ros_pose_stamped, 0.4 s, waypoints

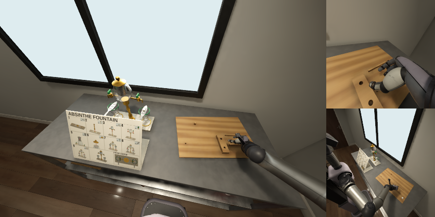R 526 -339 84, 45 42 -79, 63 -78 -5, 22, tips 13 15 104, 13 63 105, 5 36 62, -8 34 55. Base. Head 11 46. Camera 130 12 683, 69 13 -72, 18 -98 0
pose: {position: {x: 0.5257, y: -0.3390, z: 0.0836}, orientation: {x: -0.895, y: -0.307, z: -0.296, w: 0.131}}
gripper: {position: 0.0219}
thumb: {thumb_x: 0.0128, thumb_y: 0.0154, thumb_z: 0.1044}
index: {index_x: 0.0128, index_y: 0.0634, index_z: 0.1052}
middle: {middle_x: 0.0054, middle_y: 0.0365, middle_z: 0.0621}
ring: {ring_x: -0.0083, ring_y: 0.0338, ring_z: 0.0554}
base: {forward: 0.0000, left: 0.0000, turn_left: 0.000}
head: {pan: 0.184, tilt: 0.799}

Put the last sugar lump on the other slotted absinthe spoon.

pose: {position: {x: 0.4821, y: -0.5019, z: 0.0653}, orientation: {x: -0.943, y: -0.153, z: -0.290, w: 0.047}}
gripper: {position: 0.0217}
thumb: {thumb_x: 0.0128, thumb_y: 0.0153, thumb_z: 0.1044}
index: {index_x: 0.0124, index_y: 0.0630, index_z: 0.1052}
middle: {middle_x: 0.0046, middle_y: 0.0365, middle_z: 0.0622}
ring: {ring_x: -0.0083, ring_y: 0.0340, ring_z: 0.0560}
